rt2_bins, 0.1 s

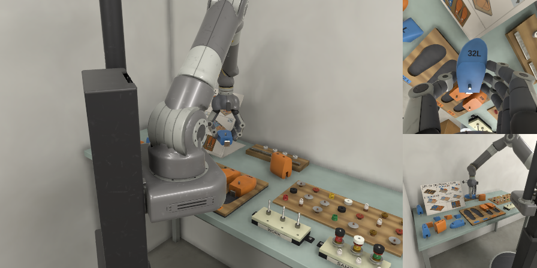R 388 490 151, 1 0 -100, 98 -19 1, 55, tips 0 -38 175, 30 41 178, 0 40 178, -30 37 178. Base. Camera -142 -762 709, 30 87 -38, 95 -32 1

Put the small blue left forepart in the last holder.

0 106 132 127 128 128 99 187 128 128 128 128 128 128 128 128 128 128 128 128 128 128 128
